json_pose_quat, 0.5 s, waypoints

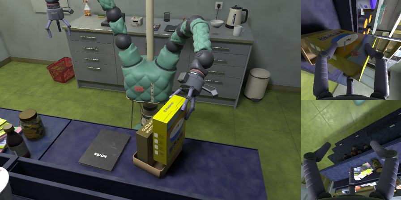R 375 -435 322, 0 0 -100, 0 100 0, 102. L 850 270 234, 81 -31 -50, 59 29 76, 77. Camera 1507 288 743, -80 -15 -57, -18 98 -1
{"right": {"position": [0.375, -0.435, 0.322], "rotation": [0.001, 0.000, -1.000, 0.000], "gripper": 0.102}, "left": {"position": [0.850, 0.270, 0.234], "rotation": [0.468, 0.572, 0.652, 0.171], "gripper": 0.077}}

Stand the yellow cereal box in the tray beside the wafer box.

{"left": {"position": [0.848, 0.269, 0.229], "rotation": [0.473, 0.570, 0.651, 0.167], "gripper": 0.072}}
